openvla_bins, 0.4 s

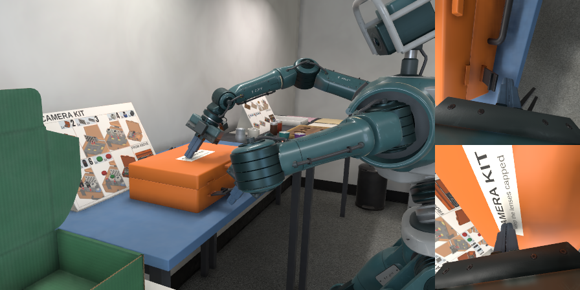R -91 30 1224, -53 84 11, 79 54 -31, 0. L 43 155 1085, -44 71 55, 72 65 -26, 0. Base. Camera 417, 1 -98 -21

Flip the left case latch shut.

128 128 128 128 128 128 13 123 122 129 128 128 128 10 128 128 128
